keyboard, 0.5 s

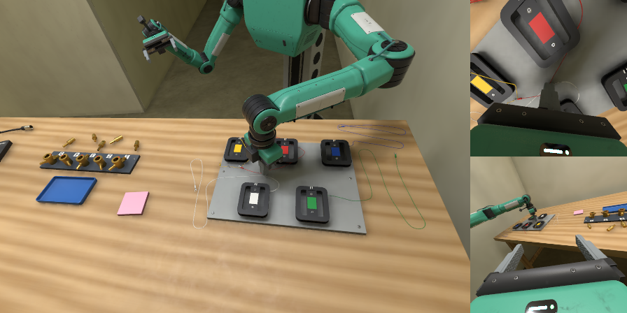R -362 401 981, 36 16 -92, -93 14 -34, 110. L 14 550 437, 0 100 0, 53 0 -85, 0. Camera 586, -10 74 67, 99 13 0

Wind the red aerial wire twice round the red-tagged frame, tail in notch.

L> d20 s5 q35
